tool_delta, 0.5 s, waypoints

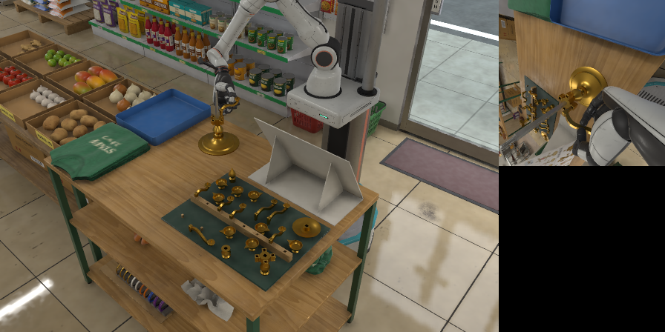R -86 1060 1817, 48 0 -88, -28 95 -16, 0, tips 25 54 153, 26 79 156, 9 64 89, -15 61 80, -31 59 72. Base. Camera 2041, -1 61 79, 100 1 0

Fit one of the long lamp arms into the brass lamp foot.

R498506500500500500500t502508497i502492496m500500500r500500500l501500500 B500500500
